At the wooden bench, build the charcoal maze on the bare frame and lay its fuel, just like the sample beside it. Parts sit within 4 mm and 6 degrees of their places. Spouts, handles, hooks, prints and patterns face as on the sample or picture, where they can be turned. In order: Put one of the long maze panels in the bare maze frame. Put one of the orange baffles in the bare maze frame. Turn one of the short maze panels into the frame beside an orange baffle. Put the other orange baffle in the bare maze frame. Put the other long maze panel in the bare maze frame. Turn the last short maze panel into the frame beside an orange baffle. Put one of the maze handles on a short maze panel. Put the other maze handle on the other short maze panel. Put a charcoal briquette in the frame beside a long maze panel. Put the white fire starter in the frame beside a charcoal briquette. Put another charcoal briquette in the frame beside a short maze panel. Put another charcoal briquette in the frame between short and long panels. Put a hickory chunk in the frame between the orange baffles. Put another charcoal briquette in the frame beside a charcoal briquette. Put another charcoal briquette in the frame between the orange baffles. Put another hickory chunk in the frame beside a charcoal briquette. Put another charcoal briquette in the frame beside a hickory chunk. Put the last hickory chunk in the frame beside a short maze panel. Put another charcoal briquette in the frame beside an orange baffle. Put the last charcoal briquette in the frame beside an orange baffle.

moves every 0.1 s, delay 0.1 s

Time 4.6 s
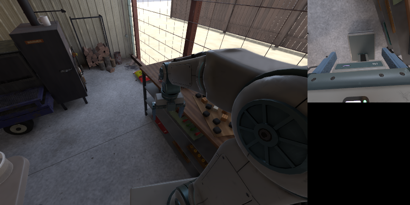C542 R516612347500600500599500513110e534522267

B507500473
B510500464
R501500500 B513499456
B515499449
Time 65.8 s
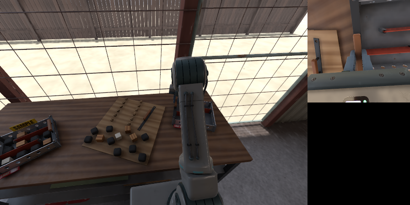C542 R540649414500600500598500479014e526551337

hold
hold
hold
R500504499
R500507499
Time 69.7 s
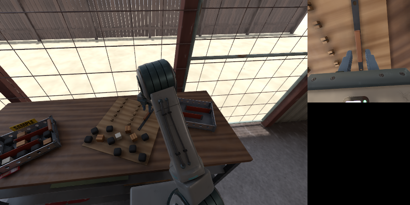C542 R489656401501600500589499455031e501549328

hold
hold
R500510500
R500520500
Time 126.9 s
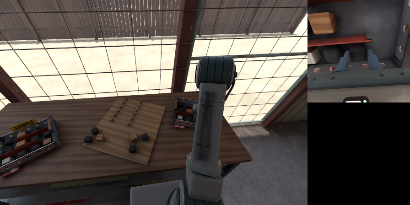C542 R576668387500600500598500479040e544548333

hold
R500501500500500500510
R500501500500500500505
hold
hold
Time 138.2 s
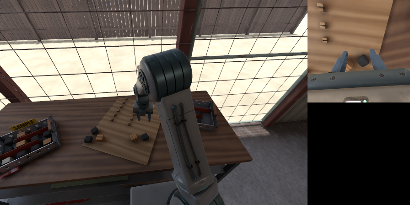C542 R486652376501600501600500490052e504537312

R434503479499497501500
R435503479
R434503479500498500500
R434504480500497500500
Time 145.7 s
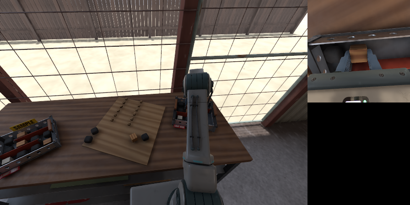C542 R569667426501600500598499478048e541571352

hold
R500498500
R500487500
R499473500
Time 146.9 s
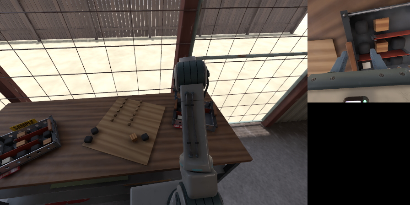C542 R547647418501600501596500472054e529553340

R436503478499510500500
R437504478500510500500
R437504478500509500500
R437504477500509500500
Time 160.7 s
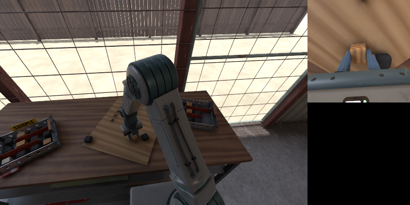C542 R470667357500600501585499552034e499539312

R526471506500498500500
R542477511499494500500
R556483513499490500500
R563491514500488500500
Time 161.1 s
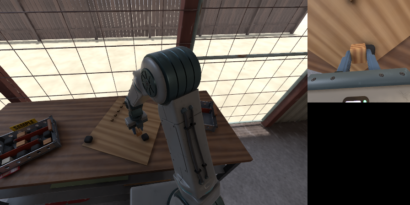C542 R480655359500600501583500556034e509532306

R565496515500487499500
R566498515500486499500
R566499515500486500500e522499505
R566499515500486500500
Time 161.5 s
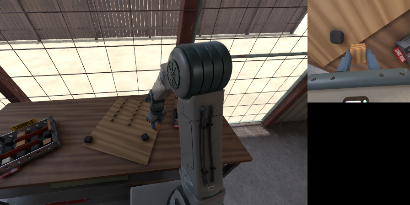C542 R508652365500600500571500571034e522530307

R565500515500485499500
R566500515500485499500
R566499515501486500500
R565498515501486500500
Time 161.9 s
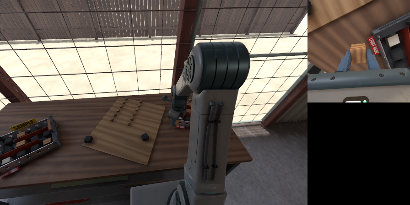C542 R536652371500600500554500584034e532531310

R565499515500486499500
R565500516500486499500
R565501515500486500500
R562501514500488500500
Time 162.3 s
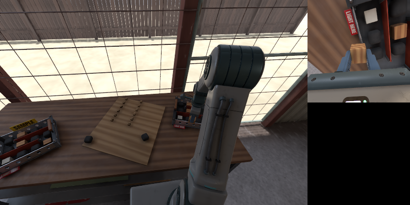C542 R564652378500600500536500593034e544535316

R556503512501490500500
R542506510501494500500
R529507507
R514505504500499499500
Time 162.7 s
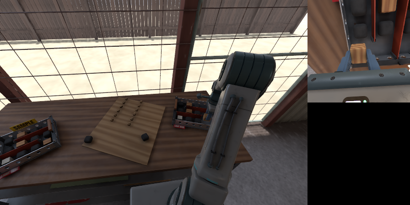C542 R587653383500600500522500598034e556541321

R504502501
hold
hold
R500511500
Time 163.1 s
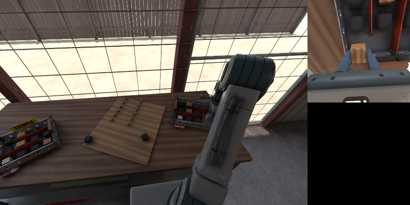C542 R591655384500600500521500598034e558542323

R500522499
R500527500
R500523500
R500518500
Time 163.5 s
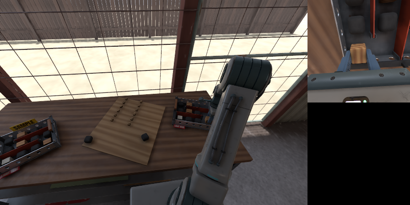C542 R591662384500600500521500598034e560545326

R500512500
R500506500
hold
hold
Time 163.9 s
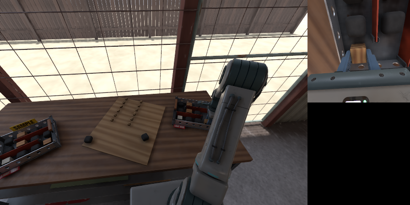C542 R591668384500600500521500598034e561548328

R500500500500500500510
R500500500500500500505
R500498500
R500487499
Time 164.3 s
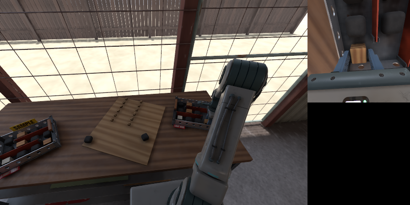C542 R591668384500600500521500598039e561548328

R498475499e490488490
R488470497500499500500
R475472495500497500515
R459479490500494500500
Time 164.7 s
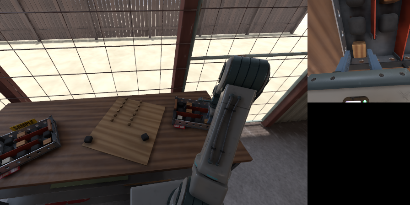C542 R589659383500600500521500598039e558544324

R447485486500490500500
R438493484500487500500
R436498484500485500500
R436501484499485500500
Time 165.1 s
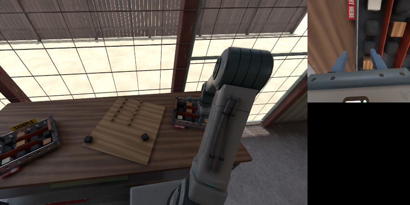C542 R568653378501600501507499600054e548535316

R436502484499486500500
R435502484500486500500
R436501484500485500500
R436501483500485501500
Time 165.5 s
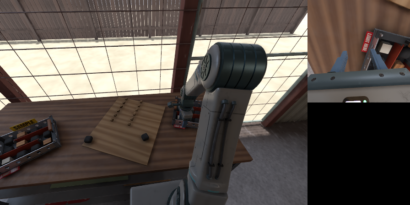C542 R540653371501600501486500599054e538531310

R436502484500485501500
R436503483500486500500
R436503484499486500500
R440504484499487501500
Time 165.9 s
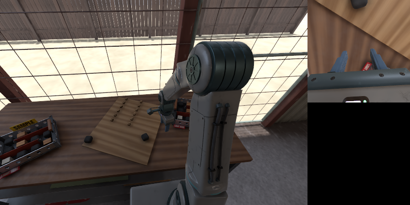C542 R513654364501600501465499593054e529530308

R447507486500490501500
R460510490500493500500
R473511493
R487507497
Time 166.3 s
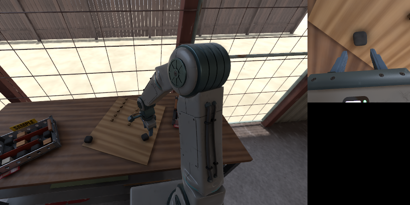C542 R492656359501600501451500587054e520532310

R496502499500500501500
hold
hold
R500509500
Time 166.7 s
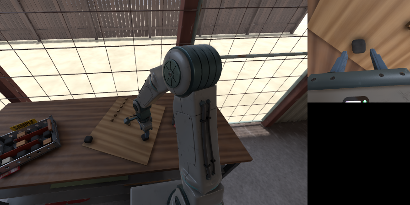C542 R487659358501600500450500586054e519533312

R500517500
R500520501
R501517500
R501513500
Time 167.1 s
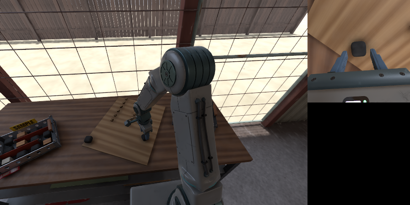C542 R487665358500600500450500586054e517535316

R500510500
R500506500
hold
hold
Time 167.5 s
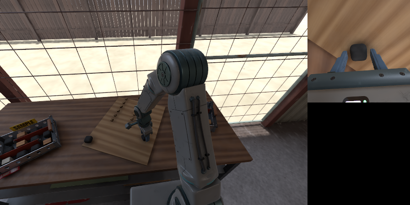C542 R487669358500600500450500587054e516537319

R500500500500500500482
hold
hold
hold
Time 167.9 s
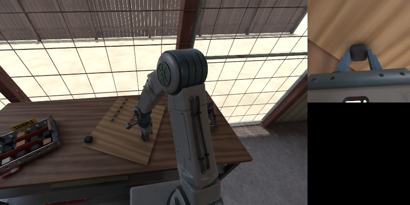C542 R487669358500600500450500587040e516537319

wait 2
R500486500
R501473501
R507467503
R516469506500501500500e512487478
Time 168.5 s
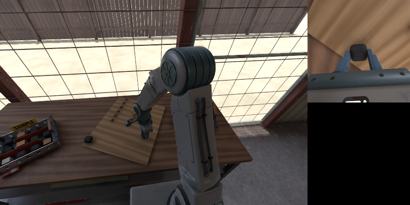C542 R488662358500600501450500587040e518535315

R531474513500505500500
R545480518500508500500
R556489523500510500500
R560495525500512500500
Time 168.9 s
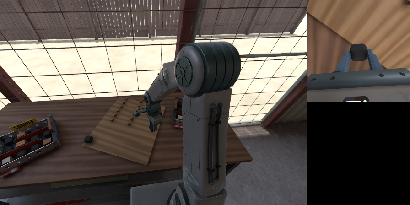C542 R502652364500600501457499590040e524530308

R561499525500513499500
R560500525500514499500
R560500525500514500500
R561500524500513500500
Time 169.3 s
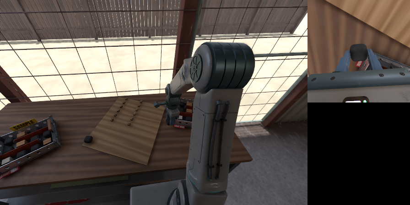C542 R528651375501600500476500597040e533531311

R561500524500513500500
R561500524500513499500
R560500525501513499500
R560501525501513500500
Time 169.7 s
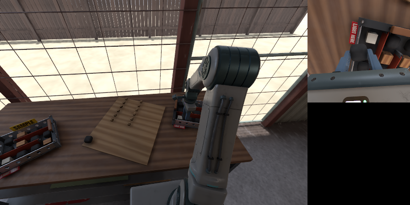C542 R554651385501600500495500600040e542536318

R561501525500513500500
R560501525500513500500
R556502523500512499500
R551504520501509499500
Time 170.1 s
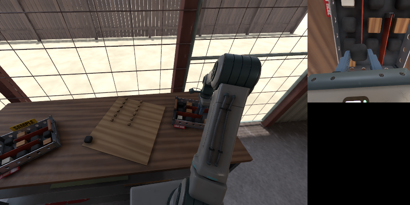C542 R580651395500600500514500599040e553543326

R539506516501506500500e516519516
R527508511
R512505506
R503502501
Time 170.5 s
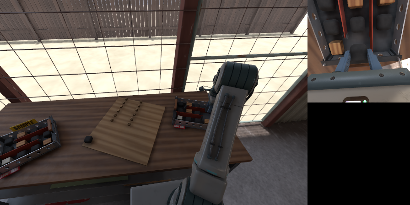C542 R595654401500600500521500598040e560552333

hold
hold
R500512500
R499523500
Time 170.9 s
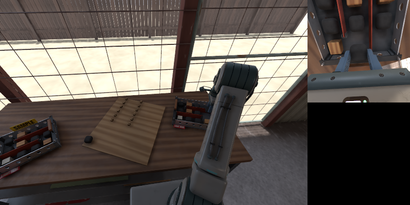C542 R595655401501600500521499598040e561552333

R499527500
R500523500
R500518500
R500513500
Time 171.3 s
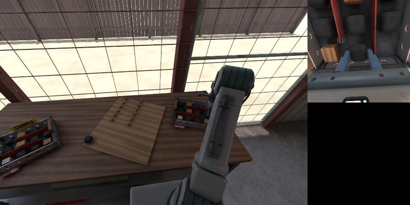C542 R595665401500600500521500598040e562557336

R500507500
hold
hold
R500500500500500500510
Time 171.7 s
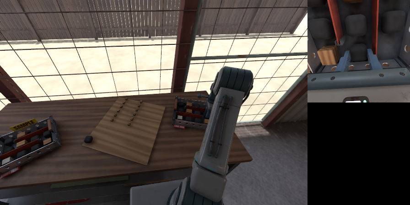C542 R595668401501600500521500598040e563558338

R500500500500500500505
hold
hold
R500493500
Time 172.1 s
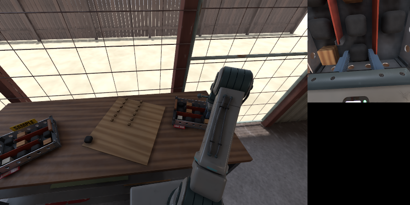C542 R595668401500600500521500598045e563558338

R500479500
R499467500
R497459499
R488462497
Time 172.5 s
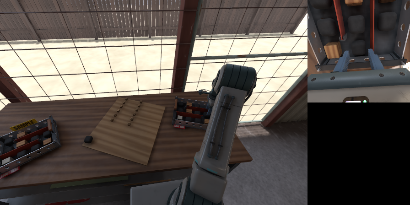C542 R595658401501600500521500598045e562555335

R475469494
R459479490
R445487487500499500500
R437495485500498500509
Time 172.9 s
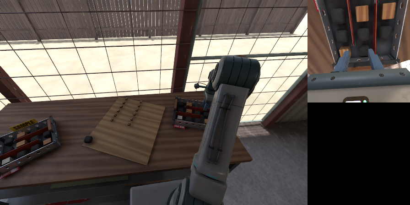C542 R582646398501600501521499598045e555546328

R435500484499498500500
R435503484499498500500
R435504484500498500500
R434504483500498500500
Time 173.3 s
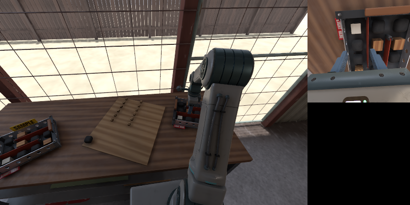C542 R554646392501600500518499598054e543538321

R435504483500498500500
R435504484499498500500
R434503484499498501500
R434504484500498501500
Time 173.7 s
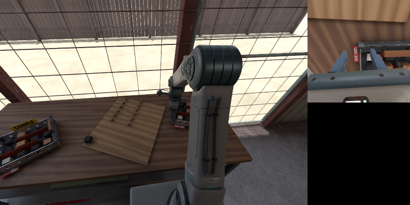C542 R526648385501600500515500599054e532535317

R435504484500498500500
R435504483500498500500e472501496
R435504484500498500500e472503497
R435504484500498501500e473505499
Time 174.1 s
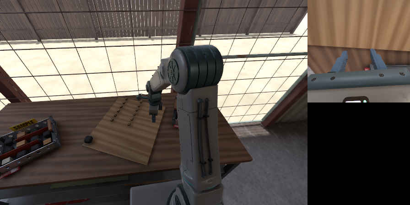C542 R498650378501600501513499599054e521534315

R435504484500498501500
R435504483500498500500
R435504483500498500500
R435504484500498500500
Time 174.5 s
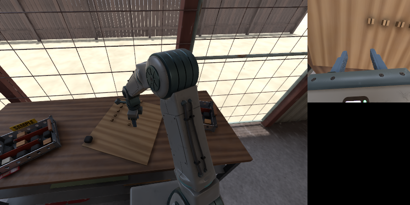C542 R470651371501600501510499600054e509537315

R435504484500498501500
R435504484500498501500
R435504484500498500500
R435505484500498500500
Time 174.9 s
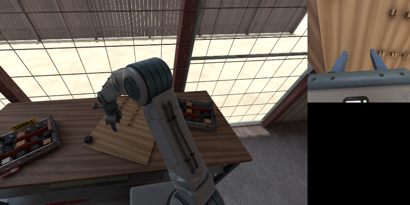C542 R446653365501600501507499600054e496542316

R435505484500498501500
R438505484500498501500
R441506485
R451508488
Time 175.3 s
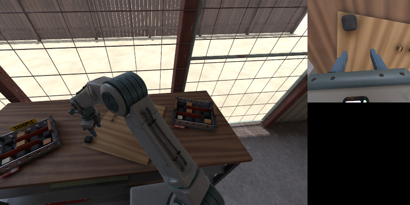C542 R415655358501600501504499600054e480552316

R464510491
R479508495
R492504498
hold
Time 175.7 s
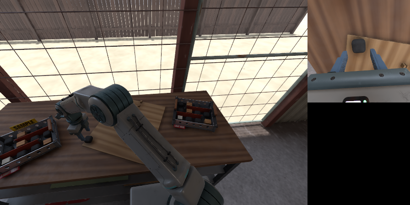C542 R401658354501600501504499600054e470562315

hold
hold
R500509500
R500517500
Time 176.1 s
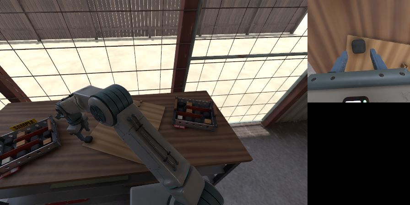C542 R401659355500600501504499600054e470562315

R501520500
R501517500
R501513500
R500510500
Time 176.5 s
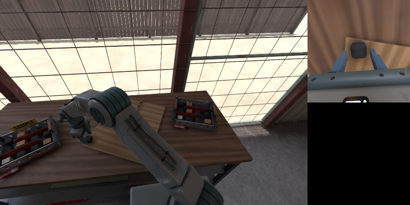C542 R401667354500600501504499600054e468565317

R500506500
hold
hold
R500499500500500500482
hold
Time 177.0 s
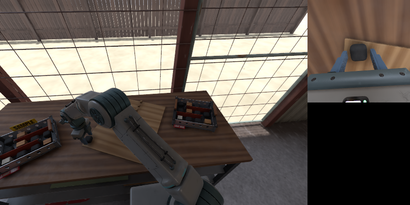C542 R401669354500600501504499600054e467566317

hold
R500500500
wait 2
R501486500
R504472501
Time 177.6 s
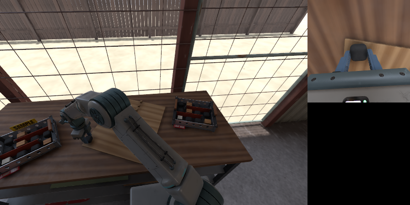C542 R401669354500600501504499600040e467566317

R514466505
R528469510
R544475516
R557481519500501500500
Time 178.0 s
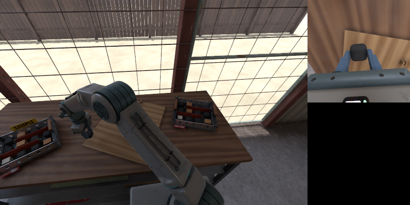C542 R407656357500600501504499600040e474558316

R564488521e536472499
R566492521500502499500
R566495522500502499500
R566495522500502500500
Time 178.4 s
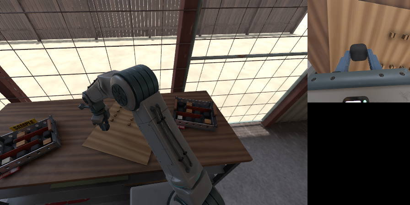C542 R433651365500600501506499600040e490546316

R566495522499502500500
R565495522500502499500
R565496522500502499500
R566496522500502500500
